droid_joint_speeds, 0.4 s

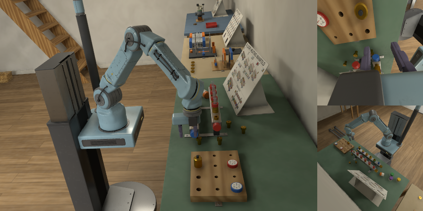R joints 29 36 -14 90 -7 66 23, 494 -337 963, 0 2 -100, -100 -3 0, 44. Torso joints 488. Base. Camera 538 -1337 1591, -15 89 -44, 99 11 -11

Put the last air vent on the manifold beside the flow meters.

[0.27, 0.34, 0.28, -0.43, -0.20, 0.07, -0.99, 0.39, 0.000, 0.000, 0.000, 0.000]
